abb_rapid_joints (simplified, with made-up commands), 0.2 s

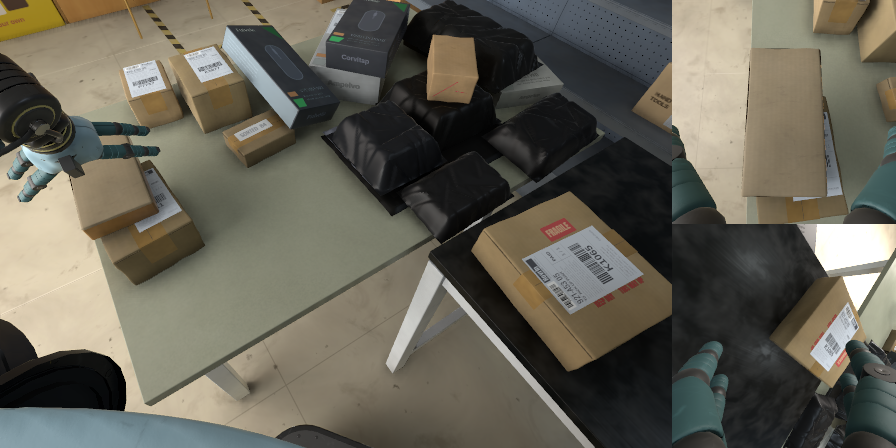R joints 83 76 -84 67 119 -93 -99, 459 -458 191, 0 52 -86, 0 86 52, 112, tips 18 -66 131, 19 66 131, -19 66 131, -19 -66 131. L joints 119 111 -119 125 -127 82 -23, 384 524 179, 32 38 -87, 76 -65 0, 112, tips 19 93 114, 19 -94 113, -19 -94 113, -19 94 113. Torso joints 650. Camera 121 23 601, 54 19 -82, 32 -95 0
T_ROB_R: MoveAbsJ [82.8,76.1,-84.2,67.0,119.5,-93.3,-99.1], v10, fine, tool0;
T_ROB_R: g_MoveTo 111.7;
T_ROB_R: Set_thumb [18.4,-65.8,131.2];
T_ROB_R: Set_index [18.6,65.8,131.2];
T_ROB_R: Set_middle [-18.6,65.8,131.2];
T_ROB_R: Set_ring [-18.6,-66.3,131.3];
T_ROB_L: MoveAbsJ [119.1,110.8,-119.2,125.5,-126.7,82.3,-22.8], v10, fine, tool0;
T_ROB_L: g_MoveTo 111.7;
T_ROB_L: Set_thumb [18.6,93.4,113.6];
T_ROB_L: Set_index [18.6,-94.0,113.3];
T_ROB_L: Set_middle [-18.6,-94.2,113.1];
T_ROB_L: Set_ring [-18.6,94.2,113.1];
Set_torso [649.6];

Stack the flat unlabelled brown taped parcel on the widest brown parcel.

T_ROB_R: Set_thumb [18.5,-66.0,131.2];
T_ROB_R: Set_index [18.6,65.7,131.2];
T_ROB_R: Set_middle [-18.6,65.7,131.2];
T_ROB_R: Set_ring [-18.6,-66.0,131.7];
T_ROB_L: MoveAbsJ [118.5,110.9,-120.1,125.3,-127.5,81.0,-22.4], v20, fine, tool0;
T_ROB_L: Set_thumb [18.6,80.4,121.6];
T_ROB_L: Set_index [18.6,-81.0,121.3];
T_ROB_L: Set_middle [-18.6,-81.2,121.1];
T_ROB_L: Set_ring [-18.6,81.2,121.1];
